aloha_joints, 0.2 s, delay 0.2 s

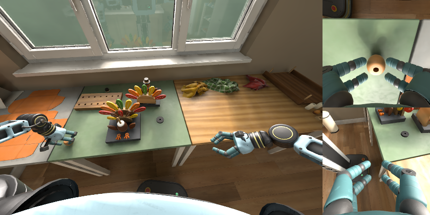R joints 79 95 -107 124 127 -50 2, 323 -230 134, 2 73 -69, 100 -1 2, 23, tips 19 -20 131, 19 20 131, -19 20 131, -19 -20 131. L joints 71 95 -106 90 -87 55 95, 313 567 22, 0 0 -100, -21 98 0, 34, tips 19 25 110, 19 -25 110, -19 -25 110, -19 25 110. Torso joints 688. Base. Camera 127 7 632, 62 6 -78, 9 -100 0
[1.235, 1.665, -1.854, 1.569, -1.526, 0.952, 1.661, 0.31, 0.019, 0.025, 0.110, 0.019, -0.025, 0.110, -0.019, -0.025, 0.110, -0.019, 0.025, 0.110, 1.373, 1.666, -1.875, 2.161, 2.212, -0.865, 0.033, 0.21, 0.019, -0.020, 0.131, 0.019, 0.020, 0.131, -0.019, 0.020, 0.131, -0.019, -0.020, 0.131, 0.688, 0.000, 0.000, 0.000]

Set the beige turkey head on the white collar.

[1.203, 1.621, -1.882, 1.527, -1.509, 0.892, 1.653, 0.20, 0.019, 0.018, 0.109, 0.019, -0.019, 0.109, -0.019, -0.018, 0.109, -0.019, 0.019, 0.109, 1.373, 1.667, -1.875, 2.162, 2.212, -0.865, 0.032, 0.21, 0.019, -0.020, 0.131, 0.019, 0.021, 0.131, -0.019, 0.019, 0.131, -0.019, -0.019, 0.131, 0.688, 0.000, 0.000, 0.000]
